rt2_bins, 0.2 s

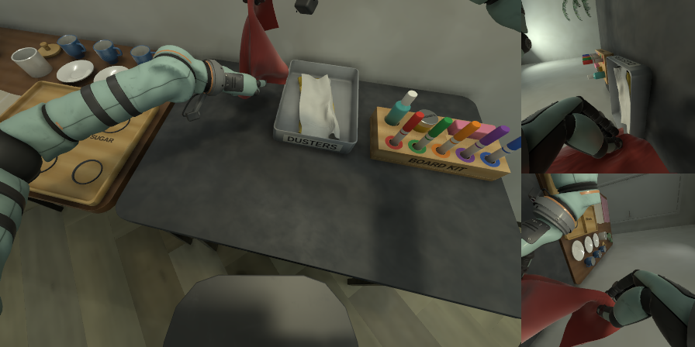R 664 11 273, 60 -5 -80, 23 97 11, 0, tips 14 37 102, 18 47 104, 3 49 104. L 614 19 112, 75 -24 -62, 22 97 -10, 5, tips 13 -28 105, 16 -44 106, 3 -47 107. Base. Head 0 49. Camera 184 0 466, 47 0 -88, 0 -100 0

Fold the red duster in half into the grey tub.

0 129 129 132 128 127 128 255 128 128 128 128 128 128 128 128 128 127 129 131 127 122 129 34 128 142 127 128 114 127 129 117 127 128 128 128 128 128
